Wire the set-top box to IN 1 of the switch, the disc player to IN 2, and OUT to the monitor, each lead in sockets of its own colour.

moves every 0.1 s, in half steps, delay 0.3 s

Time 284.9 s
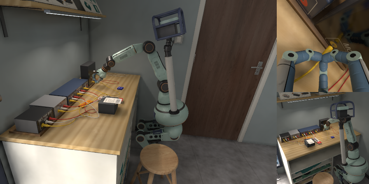C522 R408633608443582511477471593000t500491633i505503630m492506634e522547606

hold
hold
hold
hold
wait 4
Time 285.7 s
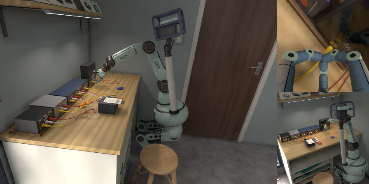C522 R408633608443582511477471593000t500491633i505503630m492506634e522547606

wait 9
R496502502501498506500
R494504501501496510500
R484504503499498508500
R474502504
R478502504500500502500
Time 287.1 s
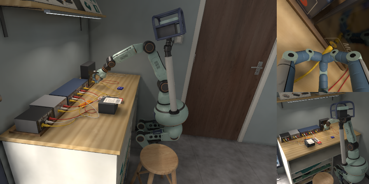C522 R407634608440579511477470592000t500491633i505503630m492506634e523547606

R486502503t500515489
R496500502
R502500500
R504500500
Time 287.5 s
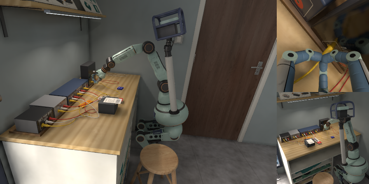C522 R405634608439579511477470592000t500490633i504503629m492506634e521547606

Rt500513491i489493491m517489485
Rt500511492i491495493m514490487
hold
hold
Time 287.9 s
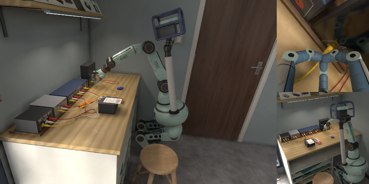C522 R405634608439578511477470592000t500491633i505503630m493506634e522547607

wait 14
Rt500510493i492495493m513490488
R500500500t500503495i499499497m506495492
R498500500t500492499i509505501m494502497
Rt500486500i515509503m487505499
Rt500485501m485506500
Rt500491500i510506502m490505501
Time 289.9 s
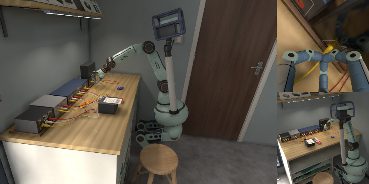C522 R405634608439578511477470592002t500490632i507503629m492506632e522547607

Rt500497500m496502500
Ri507504501
Ri507504502
hold
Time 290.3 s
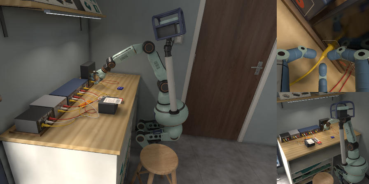C522 R406634608439578511477470592029t500476632i517510631m479512632e522547607

Ri507503503
hold
R498496500i506503503
R500488500i506503503
R506480503
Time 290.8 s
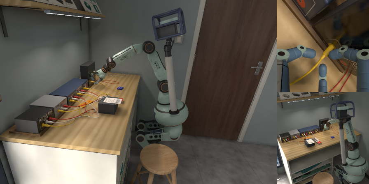C522 R406634608439578511477470592031t500476633i519511632m479512632e522547607

R515476511500498498500
R526478528
R535484553500496498500i497498499
R536492573500496498500i496498498
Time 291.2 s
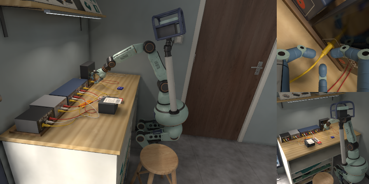C522 R407630609439579510476470592035t500476633i525514634m479512632e525546607

R522496590500496498500i496498498
R509498599500494498500
R505500603500494496500
R505500601500494496500
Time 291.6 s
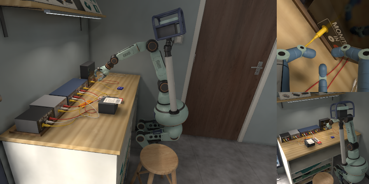C522 R414628621440579509474470592033t500476633i522513633m479512632e531543609

R503500603
R503502603502496498500
R503500603502494498500
R503500601500494498500
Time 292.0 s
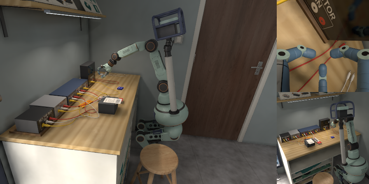C522 R415628644441580505469471591032t500476633i521512633m479512632e527545614

R503500601500496496500
R501502600500496496500
R499504600502494498500
R491512596502494498500
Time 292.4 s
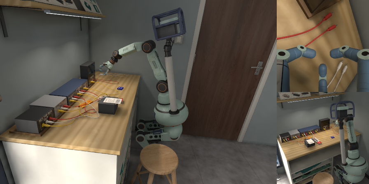C522 R416628666442581503465472589032t500476633i521512633m479512632e521549623

R479524580500496498500
R468532561500496500500
R470528541
R480520524502500500500
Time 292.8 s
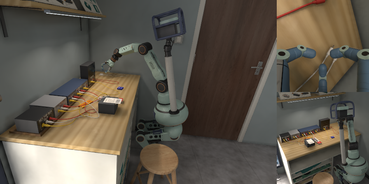C522 R415630687444583501460472587032t500476633i521512633m479512632e514558635

R491510509
R498502502500500500500
hold
hold
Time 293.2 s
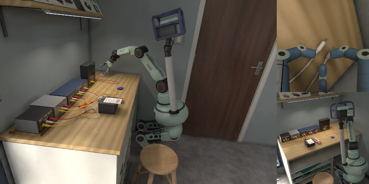C522 R409635695444583500459472587032t500476633i521512633m479512632e509564640

R492516495t500504500i496497500m504498500
R485534493
R486536495t500504500i496497500m504498500
R492528497t500504500i495498500m504498500
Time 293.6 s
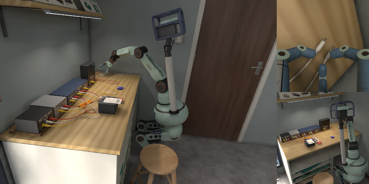C522 R409636695444583500459472587031t500477633i520512633m480512632e508565640

R498520500i495498500m504498500
R500514500t500504500i495498500m504498500
Rt500504500i495497500m504498500
Rt500504500i496497500m504498500
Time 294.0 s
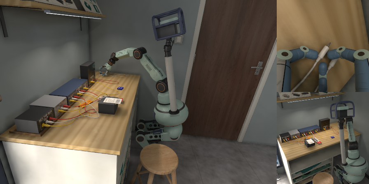C522 R407642694444583500459472587018t500482632i514508633m485509632e506567641

Rt500504500i495497500m504497500
Rt500504500i499500500m504497500
Rt500499500m504497500
R500506502t500501499i498499499m501500499
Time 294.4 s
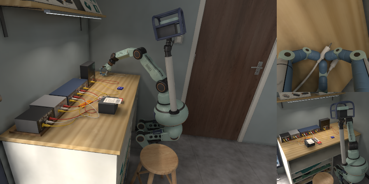C522 R407643694444583500459472587010t500486633i511506633m489507632e506567641

R500496502t500504497i493497496m504497496
R500486500
R500472500i495497498
R500466500t500504498m504497497
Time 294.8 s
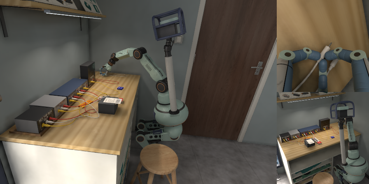C522 R407642694444583500459472587008t500486633i511506632m491506633e506567641

R500468500t500504498i497498499m505496497
R500472500t500505498i497498498m506496496
R500484500t500505497i496498497m507495495
Rt500506497i495498497m508494494
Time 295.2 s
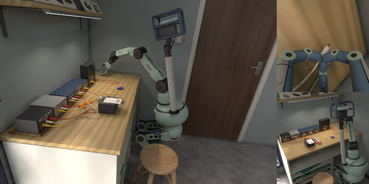C522 R407636694444583500459472587003t500488632i506503630m492506632e508565640

Rt500506496m509494493
Rt500507496i494497496m510493493
Rt500508495i493496496m511493492
Ri492496495m511492491
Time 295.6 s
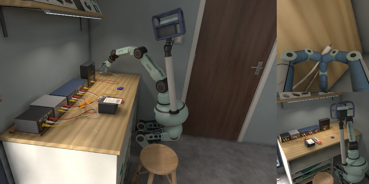C522 R407634694444583500459472587001t500489632i505502629m492506632e508565640

R502496498t500509494i491496494m512492490
R509484493t500510493i491495493m513491489
R520466484500500502500
R535448473498502502500
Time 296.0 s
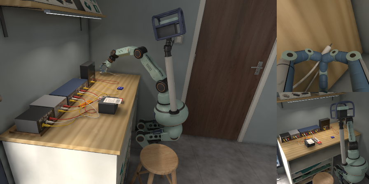C522 R407634694444583500459472587001t500489633i505502630m492506633e508565640

R543432466496502502500
R548424460496502504500t500511493i490495493m514491488
R550422458496504504500t500512492i488494491m516490486
R552420458t500511493i490495493m514490488
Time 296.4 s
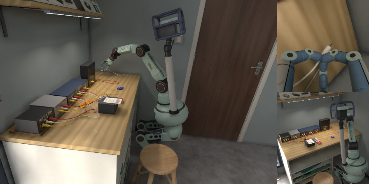C522 R414623689443582500460473587001t500490633i505502630m492506633e515556634

R550418458496502502500t500512491i488493491m516489486
R548422454496504502500t500513490i486492489m518488484
R545428448496504502500t500514489i486492487m519488482
R536438433496502504500
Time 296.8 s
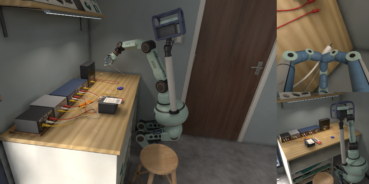C522 R424605680441580499463474589001t500490633i504502630m492506634e527546623

R525452418496502504500i485492487
R511472405496504502500t500511492i489494492m515490487
R499488398496504502500
R493500399496502504500i490495492m514490487
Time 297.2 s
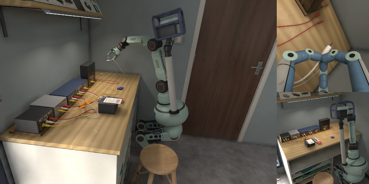C522 R433592665438579498466475591000t500490633i504502630m492506634e539540612

R491504399496502504500t500512491i488494491m516489486
R491504397496502502500i489494491m515490486
R491504397496502504500t500511492i490494492m514490487
R491504397496504504500
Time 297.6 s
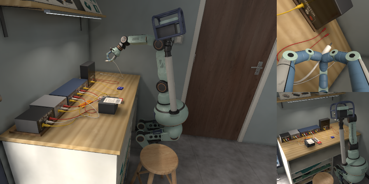C522 R432591642437577498469477592000t500490633i504502630m492506634e549537605

R489504397496504504500t500512491i488494490m516489485
R487512400496502504500t500513490i487493489m517488484
R485524402496502504500t500511492i490494492m514490487
R478538408496502504500t500512491i488494490m516489485
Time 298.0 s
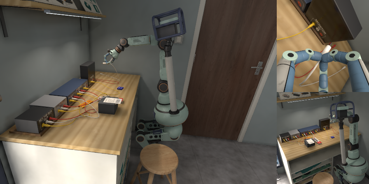C522 R429592620435576499473478594000t500490633i504502630m492506634e556536606

R473550415496502504500t500513490i487493489m517488484
R471564425496504504500t500513491i488493490m516489485
R468572433496504504500t500511492i489494492m515490487
R468576435496502504500m514490487
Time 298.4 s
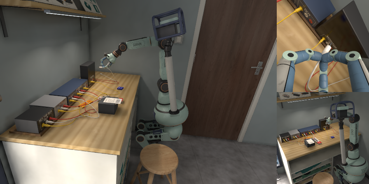C522 R425599600433574498475480595000t500490633i504502630m492506634e552537609

R468576437496502504500t500512491i488493490m516489485
R467576439496504504500t500514490i486493489m517488484
R469574441496504504500t500515489i485492487m519487482
R472564453496502504500t500513490i487493489m517488484
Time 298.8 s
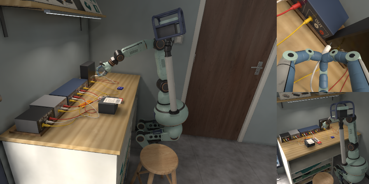C522 R417616585431572498478481596000t500490634i504502631m493506634e539540607

R477552468496502504500t500511492i489494492m515490487
R483540484
R488528497
R494516501
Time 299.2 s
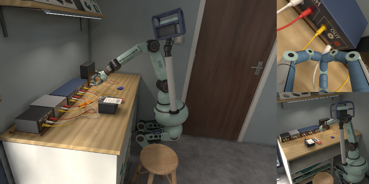C522 R411630575429570498481483597000t500490634i504502631m493506635e527544602

hold
hold
hold
hold
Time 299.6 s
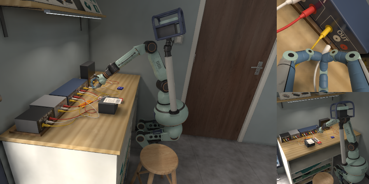C522 R409634574429570498481484597000t500490634i505502631m493507635e524546601

R494498501500506500500
R488496503500512498500
R486498503500512498500
R486498501500510498500
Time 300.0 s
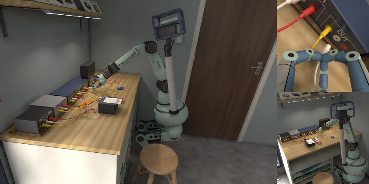C522 R409634574429570499483484597000t500490634i505502631m493507635e524546601

R486498501500506500500
R486500501
R486500503
R488500501
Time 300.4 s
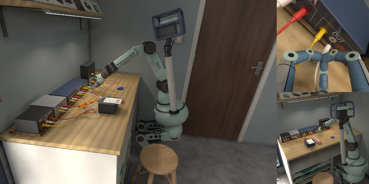C522 R405633575430571504490484598000t500490634i505502631m493507635e521548600

R492498501
Rt500513491i487493490m516488485
Rt500514490i486492488m517487483
R498500500t500515488i484491486m519486481
